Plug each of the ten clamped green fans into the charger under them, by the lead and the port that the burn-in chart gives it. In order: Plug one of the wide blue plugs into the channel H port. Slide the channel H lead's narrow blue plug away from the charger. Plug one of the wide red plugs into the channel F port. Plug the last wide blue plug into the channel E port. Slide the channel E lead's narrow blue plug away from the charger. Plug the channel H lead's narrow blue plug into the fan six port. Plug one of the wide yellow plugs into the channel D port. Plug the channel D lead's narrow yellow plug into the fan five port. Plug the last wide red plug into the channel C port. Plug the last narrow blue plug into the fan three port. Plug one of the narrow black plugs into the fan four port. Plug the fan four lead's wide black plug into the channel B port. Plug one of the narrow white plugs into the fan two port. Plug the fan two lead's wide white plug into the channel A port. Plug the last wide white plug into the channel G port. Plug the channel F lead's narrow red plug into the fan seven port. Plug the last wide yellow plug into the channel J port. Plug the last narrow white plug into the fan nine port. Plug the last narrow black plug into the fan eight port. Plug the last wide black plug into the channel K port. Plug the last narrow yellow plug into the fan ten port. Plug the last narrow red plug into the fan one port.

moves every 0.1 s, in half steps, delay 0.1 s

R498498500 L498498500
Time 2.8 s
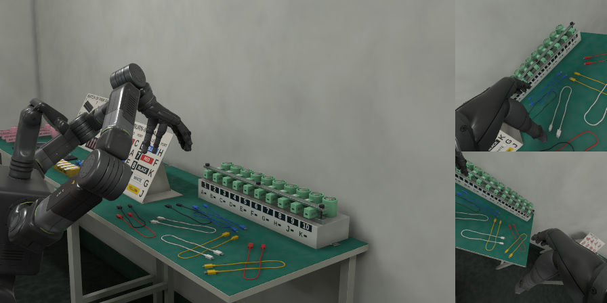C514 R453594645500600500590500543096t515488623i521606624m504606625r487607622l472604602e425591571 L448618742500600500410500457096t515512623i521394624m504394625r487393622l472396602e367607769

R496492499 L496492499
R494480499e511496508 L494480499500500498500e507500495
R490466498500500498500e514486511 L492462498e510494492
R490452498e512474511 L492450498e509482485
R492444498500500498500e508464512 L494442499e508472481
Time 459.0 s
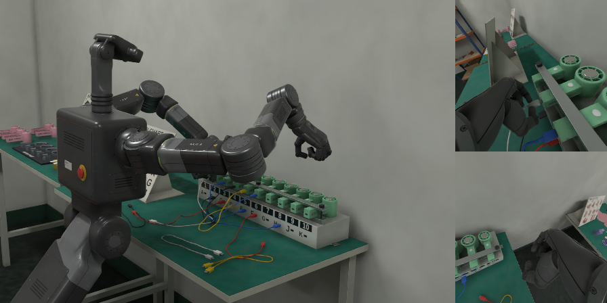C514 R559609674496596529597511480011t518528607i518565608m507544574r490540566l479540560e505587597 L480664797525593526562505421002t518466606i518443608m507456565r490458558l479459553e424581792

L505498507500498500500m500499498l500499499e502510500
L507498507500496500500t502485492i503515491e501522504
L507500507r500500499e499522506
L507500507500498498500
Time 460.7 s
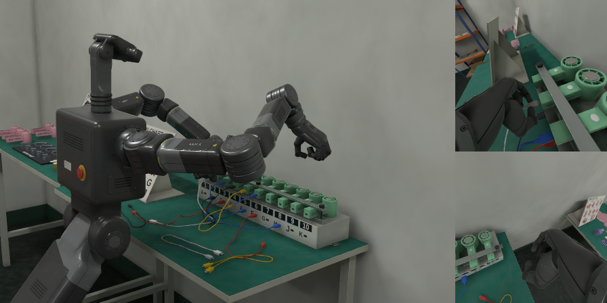C514 R559609673496596529597510480011t518528607i518565608m507544574r490540566l479540560e505587597 L481664798524593528566506425002t516465606i519442608m507455563r490457556l478458551e425585793

L514498513500494498500t507478486l500500499
L512498513
L512496513500494498500
L512496511500488500500
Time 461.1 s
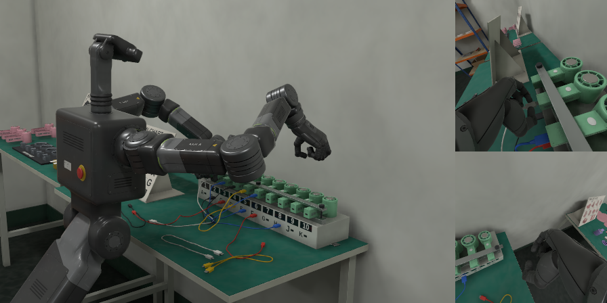C514 R559609673496596529597510480011t518528607i518565608m507544574r490540566l479540560e505587597 L482664799523593529568505427002t516465606i519442608m507455563r490457556l478458551e426586792

L511498508500486500500
L507500507500502500500
L502500511500518500500
L502498511500520500500
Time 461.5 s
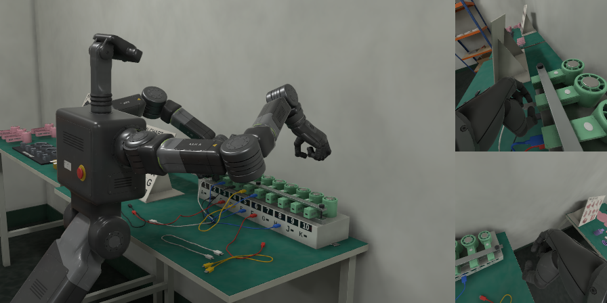C514 R559609673496596529597510480011t518528607i518565608m507544574r490540566l479540560e505587597 L483664799522593530572506430002t516465606i519442608m507455563r490457556l478458551e427586791

L502498509
L502498509500502498500
hold
hold
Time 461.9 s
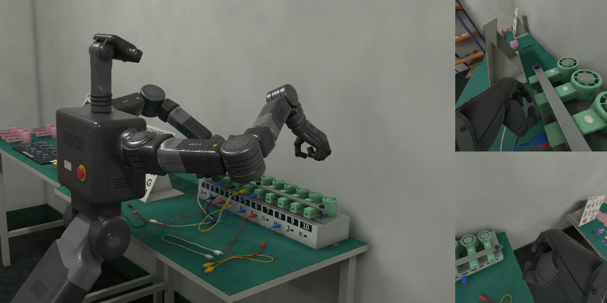C514 R559609673496596529597510480011t518528607i518565608m507544574r490540566l479540560e505587597 L483664799524593528565506424002t517466606i519443608m507455563r490457556l478458551e425585792

hold
L499498504500504500500
L494498499500510500500
L491498496
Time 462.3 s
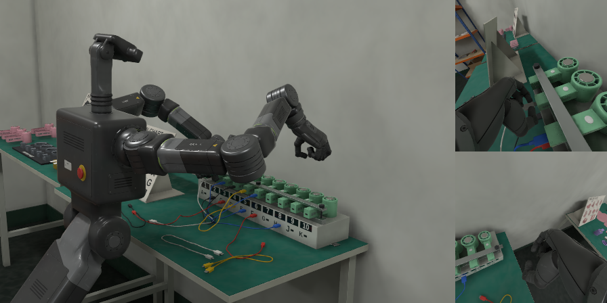C514 R559609673496596529597510480011t518528607i518565608m507544574r490540566l479540560e505587597 L483664799525593528565506424002t517466606i519443608m507455563r490457556l478458551e425585792

L487500493
L485498491t504481490i504518488m500500499r500499499
L483498491t503485493i503514491m500500498
L484498489t502489495i502510494m500500499
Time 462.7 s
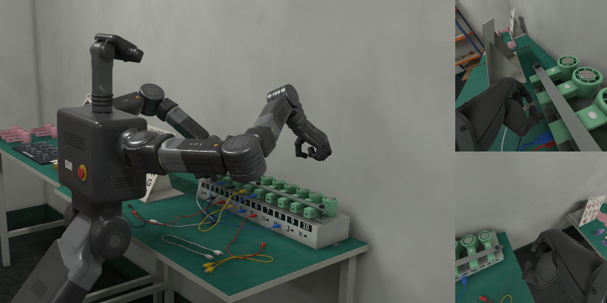C514 R559609674496596529597511480011t518528607i518565608m507544574r490540566l479540560e505587597 L482664798525593527562506422002t520466607i519443608m507455563r490457556l478458550e424584793

L484498489
L487498493m500500501
hold
hold
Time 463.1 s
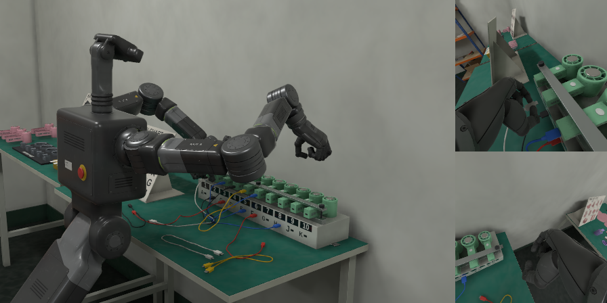C514 R559609674496596529597511480011t518528607i518565608m507544574r490540566l479540560e505587597 L479664796526593527562505422002t521466607i519443608m507455562r490457555l478458550e423584794

hold
L500498502500504498500
L504498503501510496500
L505500507503516496500
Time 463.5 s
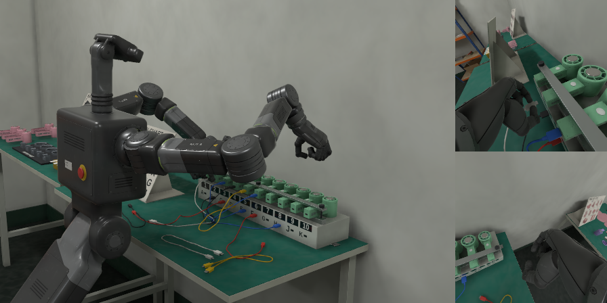C514 R559609674496596529597511480011t518528607i518565608m507544574r490540566l479540560e505587597 L479664796526593526561505421002t521466607i519443608m507455562r490457555l478458550e423584794

L507500507505518495500
L504500509505516495500
L505498507503514494500
L501498504
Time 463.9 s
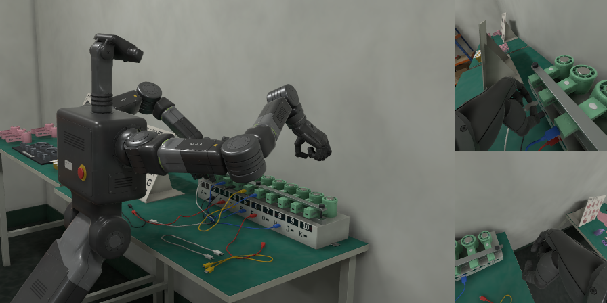C514 R559609674496596529597511480011t518528607i518565608m507544574r490540566l479540560e505587597 L481665798533591525551506414002t521466607i519443608m507455562r490457555l478458550e421583796

hold
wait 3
L500498502t500489494
L504498503498498502500
L503498505
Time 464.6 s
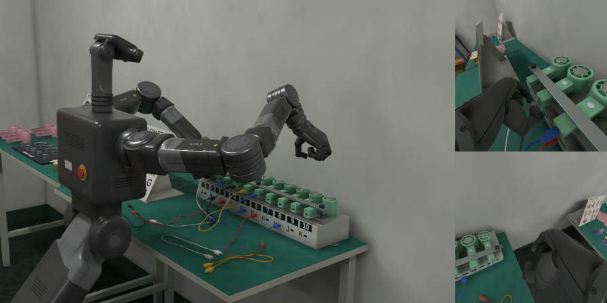C514 R559609674496596529597511480011t518528607i518565608m507544574r490540566l479540560e505587597 L482665798533591525550506413002t521466607i519443608m507455562r490457555l478458550e421583796

L503498505
L501498504
L501498504
hold
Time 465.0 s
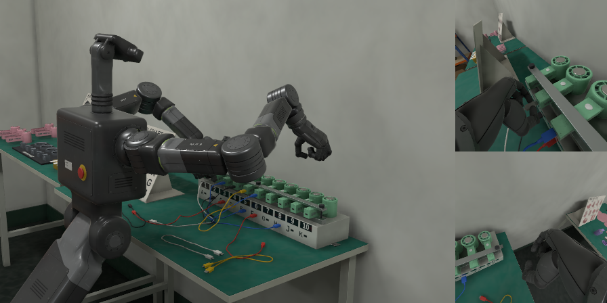C514 R559609674496596529597511480011t518528607i518565608m507544574r490540566l479540560e505587597 L483665799532591524550505414002t520466607i519443608m507455562r490457555l478458550e421583796

hold
Lt500488494i502512493r500500501
Lt500486492i503514491
Lt501484490i502516489
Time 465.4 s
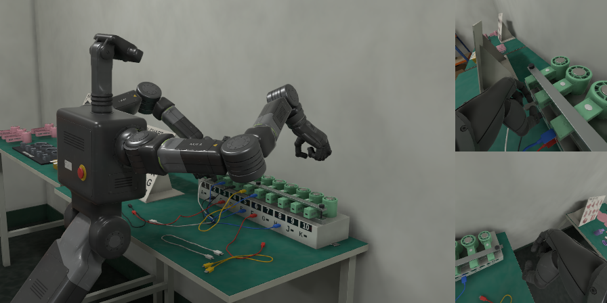C514 R559609674496596529597511480011t518528607i518565608m507544574r490540566l479540560e505587597 L483665799532591525550505414002t520466607i521443608m507455562r490457556l478458550e421583795

Lt502485492r499500500
L498498500t501489494i501511493r499500499
hold
Lt501489495i502510494
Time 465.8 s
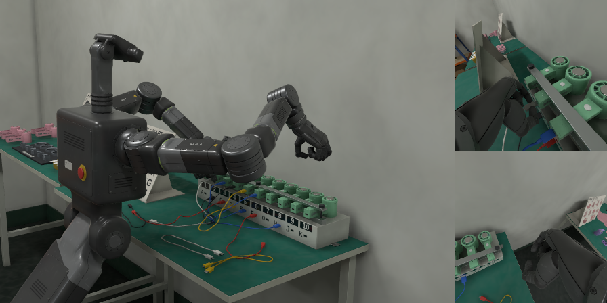C514 R559609674496596529597511480011t518528607i518565608m507544574r490540566l479540560e505587597 L483665799532591525550505414002t519466607i518443608m507455562r489457556l478458550e421583795

Lt501490495i502509494
Lt501491496i502509495
L500498502i502508495
L502498502t501492496
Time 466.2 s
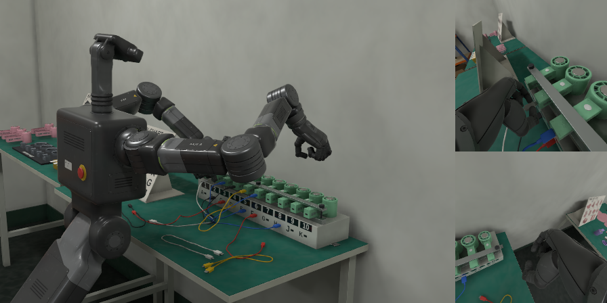C514 R559609674496596529597511480011t518528607i518565608m507544574r490540566l479540560e505587597 L483665799532591525550505414002t519466607i519443608m507455562r489457555l478458550e421583795

L503498505500498500500t501491496i501509495
L503498505t501489495i501510494
L505498505500496500500t502488494i502511493
L505498505500496500500t502486493i503512492
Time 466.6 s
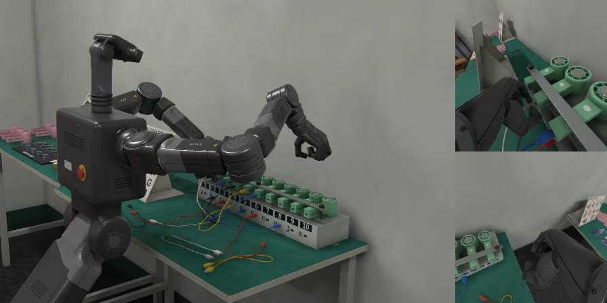C514 R559609673496596529597510480011t518528607i518565608m507544574r490540566l479540560e505587597 L483665799532591525551505414002t518466607i518443608m507455562r489457555l478458550e422583795

Lt502485492i503514491
Lt503483491i504515490
Li503515490
Lt503484491
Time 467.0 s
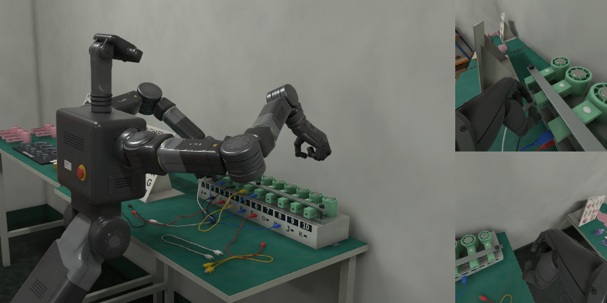C514 R559609673496596529597510480011t518528607i518565608m507544574r490540566l479540560e505587597 L483665799531592525553506415002t518466607i518443608m507455562r489457555l478458550e422583795

hold
hold
hold
hold
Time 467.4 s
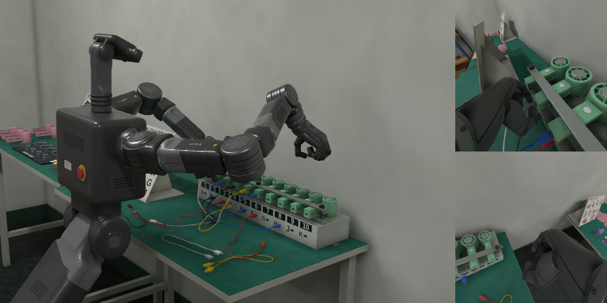C514 R559609673496596529597510480011t518528607i518565608m507544574r490540566l479540560e505587597 L483665799531591526553506415002t518466606i520443608m507455562r489457555l478458550e422583795

hold
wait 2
L504498503500494500500t504479487i503520486
L504498501500486500500t505478486i504521484
L506498501500482500500t505477486
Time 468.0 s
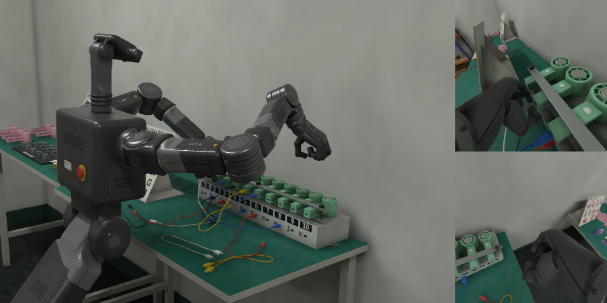C514 R559609673496596529597510480011t518528607i518565608m507544574r490540566l479540560e505587597 L483665800531591526553506416002t518466606i519443608m507455562r489457555l478458550e422584795

L506498503500484500500
L505498505500488498500
L505498507500492498500
L506500509
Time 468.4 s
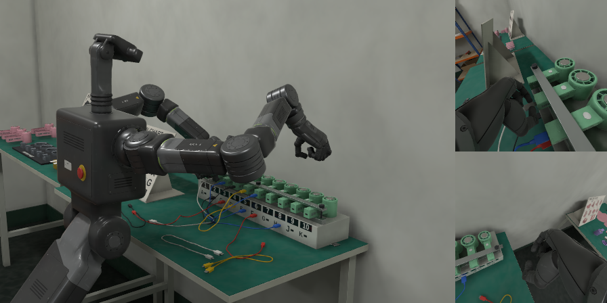C514 R559609673496596529597510480011t518528607i518565608m507544574r490540566l479540560e505587597 L484664799528591529562506422002t518466607i518443608m507455562r489457555l478458550e425585793

hold
L508500510
L508498510
hold
